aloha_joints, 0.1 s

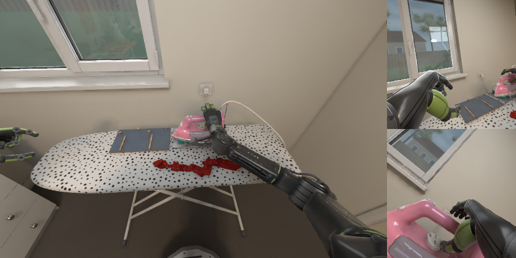R joints 41 30 -55 97 -29 -48 75, 648 -119 993, 77 3 -64, 64 6 77, 70, tips 15 4 124, 22 90 125, 4 89 125, -13 91 122, -27 90 109. L joints -8 56 38 89 122 -64 -31, 439 467 1099, 43 -67 -61, -78 6 -62, 29, tips 15 -16 124, 15 -77 125, 6 -44 75, -10 -40 66, -21 -39 59. Torso joints 459. Base. Head -6 43. Camera 105 -6 1433, 73 -7 -68, -10 -100 0
[-0.134, 0.970, 0.665, 1.545, 2.128, -1.122, -0.543, 0.30, 0.015, -0.016, 0.124, 0.015, -0.077, 0.125, 0.006, -0.044, 0.075, -0.010, -0.040, 0.066, -0.021, -0.039, 0.059, 0.719, 0.521, -0.965, 1.686, -0.508, -0.845, 1.304, 0.73, 0.015, 0.004, 0.124, 0.022, 0.090, 0.125, 0.004, 0.089, 0.125, -0.013, 0.091, 0.122, -0.027, 0.090, 0.109, 0.459, 0.000, 0.000, 0.000, -0.098, 0.750]

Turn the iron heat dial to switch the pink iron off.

[-0.134, 0.970, 0.666, 1.545, 2.128, -1.123, -0.543, 0.30, 0.015, -0.017, 0.124, 0.015, -0.077, 0.125, 0.006, -0.044, 0.075, -0.010, -0.041, 0.066, -0.021, -0.039, 0.059, 0.688, 0.508, -0.950, 1.682, -0.596, -0.825, 1.354, 0.74, 0.015, 0.003, 0.124, 0.022, 0.089, 0.125, 0.004, 0.089, 0.125, -0.013, 0.091, 0.122, -0.028, 0.091, 0.108, 0.459, 0.000, 0.000, 0.000, -0.100, 0.750]
